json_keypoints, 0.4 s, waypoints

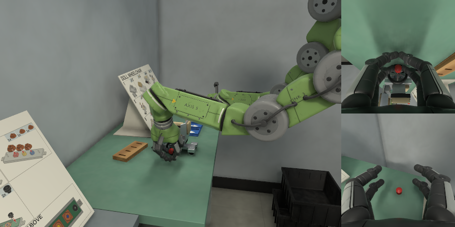R 547 -640 867, 48 -83 -28, -86 -51 1, 70, tips 19 -43 147, 18 43 147, -18 42 146, -18 -42 146. L 551 1 829, 3 -42 -91, 100 6 0, 0, tips 18 7 146, 18 -6 146, -18 -14 147, -18 15 147. Base. Camera 254 813 1245, 32 -90 -29, -94 -34 -1
{"right": {"points": [488.7, -540.4, 900.3, 585.6, -617.2, 867.0, 508.0, -662.7, 867.5], "thumb": [18.5, -43.0, 146.7], "index": [18.4, 42.9, 146.6], "middle": [-18.4, 42.4, 146.4], "ring": [-18.4, -42.5, 146.5]}, "left": {"points": [547.8, 50.6, 937.9, 561.1, 1.1, 828.9, 541.2, 0.0, 828.8], "thumb": [18.4, 7.2, 146.2], "index": [18.4, -5.8, 145.9], "middle": [-18.4, -13.9, 147.0], "ring": [-18.4, 15.1, 147.3]}, "base": [0.0, 0.0, 0.000]}

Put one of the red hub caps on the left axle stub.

{"right": {"points": [488.7, -540.2, 900.4, 579.3, -620.8, 867.1, 514.3, -658.9, 867.6], "thumb": [18.5, -33.0, 146.7], "index": [18.4, 32.9, 146.6], "middle": [-18.4, 32.4, 146.4], "ring": [-18.4, -32.5, 146.5]}, "left": {"points": [547.5, 45.2, 936.7, 560.8, -5.1, 828.1, 540.8, -6.2, 828.0], "thumb": [18.4, 5.1, 145.4], "index": [18.4, -2.7, 143.8], "middle": [-18.4, -5.9, 144.0], "ring": [-18.4, 6.4, 144.1]}, "base": [0.0, 0.1, 0.000]}
